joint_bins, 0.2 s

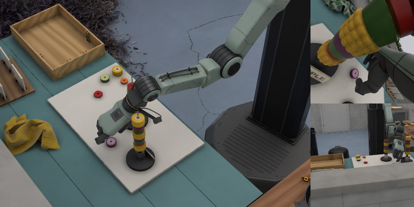R joints 16 35 72 -17 -68 -7, 761 -260 817, -9 -34 -94, 97 -26 0, 37, tips 20 18 137, 20 95 138, 8 53 89, -13 48 80. Torso joints 576. Camera 1543 618 2275, -51 -43 -74, -64 77 -1

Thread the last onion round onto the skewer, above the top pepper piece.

128 128 127 128 128 129 81 128 129 127 129 128 127 128 128 128 128 128 128 128
